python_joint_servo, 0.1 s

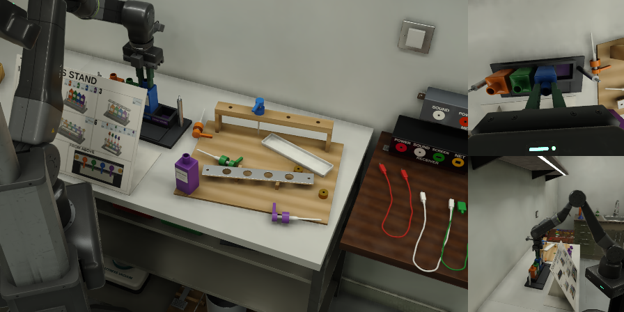R joints 31 44 80 0 57 8, 486 -332 993, 0 1 -100, -64 -77 0, 21. Torso joints 533. Base. Camera -1065 -189 2095, 71 -19 -67, -25 -97 1
arm.servo_j([0.543, 0.767, 1.389, 0.006, 0.986, 0.143])
arm.gripper.move(0.021)
torso.move(0.533)
base.move(0.000, 0.000, 0.000)

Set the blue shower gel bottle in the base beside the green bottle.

arm.servo_j([0.542, 0.774, 1.394, 0.006, 0.975, 0.144])
arm.gripper.move(0.019)
